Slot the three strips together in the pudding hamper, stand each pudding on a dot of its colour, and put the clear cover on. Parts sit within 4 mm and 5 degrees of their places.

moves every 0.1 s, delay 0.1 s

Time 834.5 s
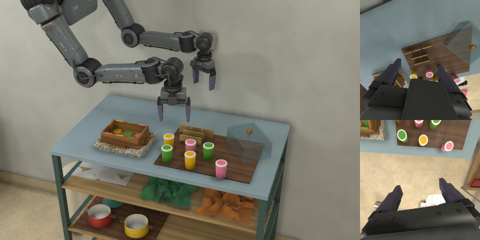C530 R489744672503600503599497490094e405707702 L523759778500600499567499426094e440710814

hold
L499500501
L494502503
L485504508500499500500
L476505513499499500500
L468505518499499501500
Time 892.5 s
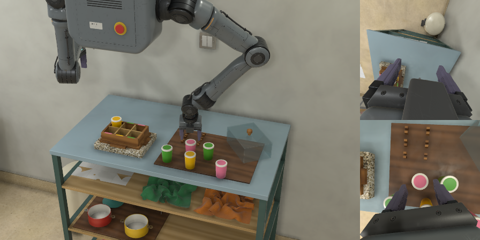C530 R507800728502594533600500492066e567683696 L370759820501600500530499596094e377720731

hold
hold
R499509504
R499518507
R499519507
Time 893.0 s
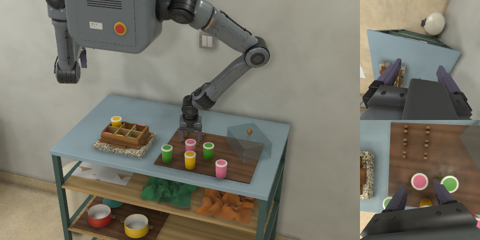C530 R507802728502594533600500492066e566684697 L370759820501600500530499595094e377720731

R501516506
R501511504
R500507502500500499480
R500504501
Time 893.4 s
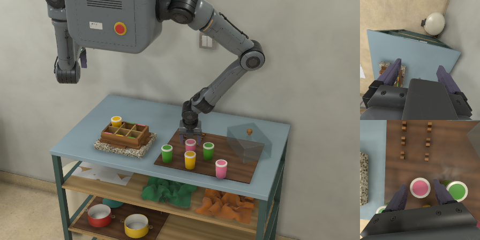C530 R507809731502594533600500492066e563688699 L370759820501600500530499595094e377720731

R500502501500500500500
hold
hold
hold
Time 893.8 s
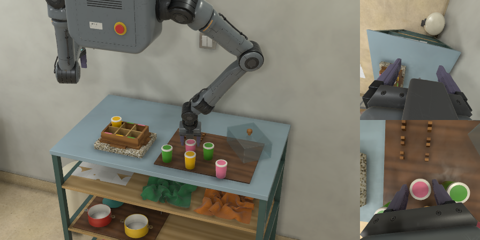C530 R507810731503594533600500492054e562689700 L370759820501600500530499595094e377720731

hold
hold
hold
R499488500500499500500
R497474501500498500500
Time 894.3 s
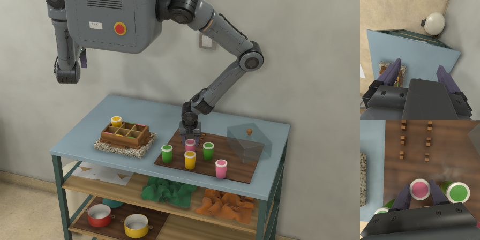C530 R506809731503594533600500492048e562689700 L370759820501600500530499595094e377720731

R489464504500497500500
R476459506500495500500
R465462509500494500500
R458469511500494500500
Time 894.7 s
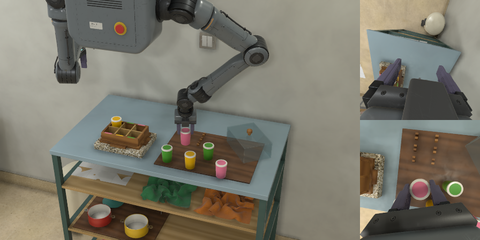C530 R499793733501594533600500498048e567683699 L370759820501600500530499596094e377720731

R453475513500494500500
R450480513500494500500
R449484514500493500500
R448487514500493500500
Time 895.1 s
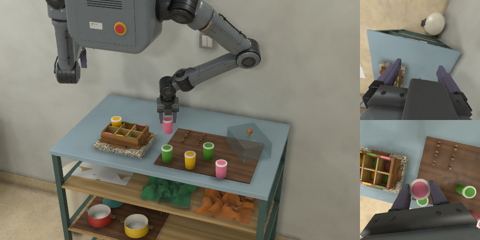C530 R478782739498594533600500508048e561689705 L370759820501600500530499596094e377720731

R448490514500494500500
R447492513500494501500
R447495514500494501500
R447497514500494500500
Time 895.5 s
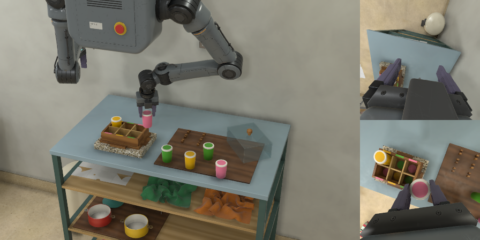C530 R454778745494594532598500518048e545702708 L370759820501600500530499596094e377720731

R447499514500494500500
R447501514500494500500
R448505514500494500500
R449509513500494500500
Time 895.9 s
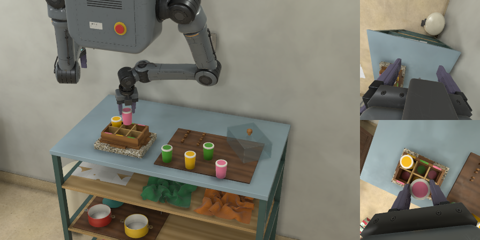C530 R431779751491595532596500527048e523711713 L370759820501600500530499595094e377720731

R458514511501494500500e462500517
R469518508501495501500e471498514
R485519504e483497511
R496517502500499500500
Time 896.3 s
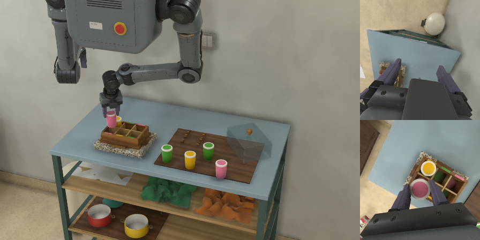C530 R414786755489594531594500534048e506712720 L370759820501600500530500595094e377720731

R501510500
R500503500
hold
hold
R500505499
